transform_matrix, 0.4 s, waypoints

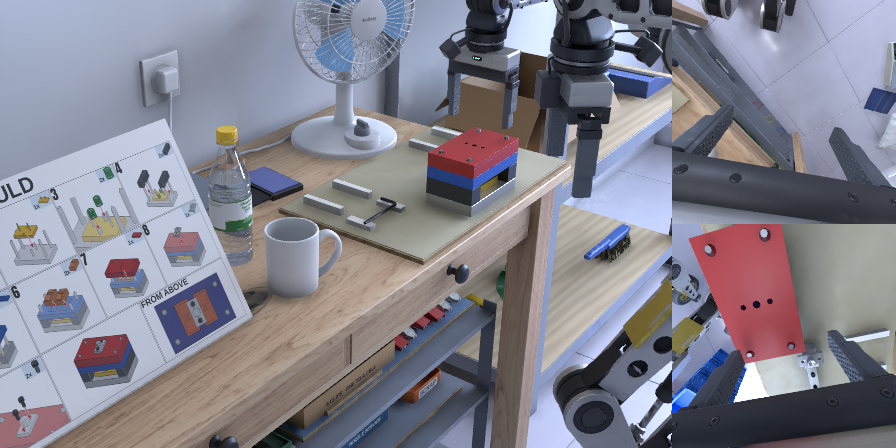R 335 -324 140, 0 0 -100, 76 -65 0, 96. L 339 220 282, 0 0 -100, 0 100 0, 110. Base. Camera 668 1279 754, -5 -89 -46, -100 5 0
right matrix: 0.654 0.756 0.001 0.335 0.756 -0.654 0.001 -0.324 0.001 0.000 -1.000 0.140; gripper: 0.096
left matrix: -1.000 -0.001 0.001 0.339 -0.001 1.000 -0.001 0.220 -0.001 -0.001 -1.000 0.282; gripper: 0.110
base: 0.000 0.000 0.000

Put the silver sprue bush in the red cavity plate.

right matrix: 0.655 0.756 0.001 0.308 0.756 -0.655 -0.001 -0.403 0.000 0.001 -1.000 0.106; gripper: 0.064
left matrix: -1.000 -0.001 0.001 0.339 -0.001 1.000 0.000 0.220 -0.001 0.000 -1.000 0.282
